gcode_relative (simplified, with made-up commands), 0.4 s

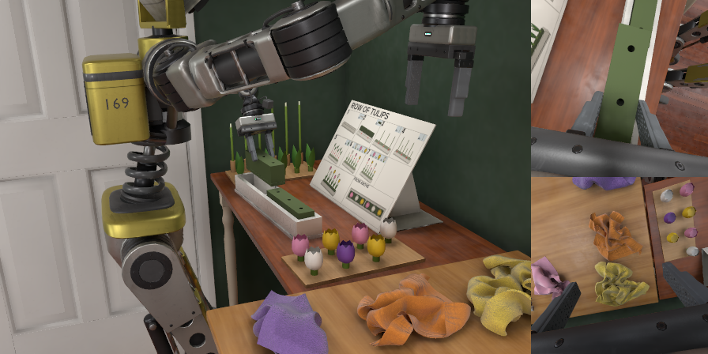R 418 -400 393, -8 0 -100, 0 100 0, 110. L 332 305 135, 5 -46 -88, -100 -10 0, 44. Base. Camera -81 -1122 546, 27 91 -31, 96 -29 -4

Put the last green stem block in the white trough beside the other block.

T2 G91 G1 X-15.2 Y-2.4 Z-4.9 A-0.1 B0.2 C0.6 S34.1
